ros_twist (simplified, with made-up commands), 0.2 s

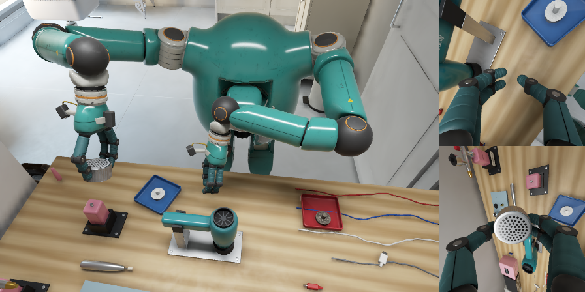R 489 -312 283, 44 -6 -90, -89 11 -44, 49, tips 0 -33 145, 12 33 146, -12 33 146. L 383 -89 89, 37 -19 -91, -88 -38 -28, 18, tips 0 18 145, 12 -17 147, -12 -18 147. Base. Camera 844 4 770, -67 -8 -74, -10 99 -2

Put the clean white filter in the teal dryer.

right_twist: {linear: {x: 0.000, y: 0.000, z: 0.000}, angular: {x: 0.00, y: 0.00, z: 0.00}}
right_gripper: {position: 0.034}
right_thumb: {thumb_x: 0.000, thumb_y: 0.000, thumb_z: 0.000}
right_index: {index_x: 0.000, index_y: 0.000, index_z: 0.000}
right_middle: {middle_x: 0.000, middle_y: 0.000, middle_z: 0.000}
left_twist: {linear: {x: -0.032, y: -0.223, z: -0.028}, angular: {x: 0.03, y: 0.00, z: -0.35}}
left_gripper: {position: 0.018}
left_thumb: {thumb_x: 0.000, thumb_y: 0.000, thumb_z: 0.000}
left_index: {index_x: 0.000, index_y: 0.000, index_z: 0.000}
left_middle: {middle_x: 0.000, middle_y: 0.000, middle_z: 0.000}
cmd_vel: {linear: {x: 0.000, y: 0.000}, angular: {z: 0.00}}
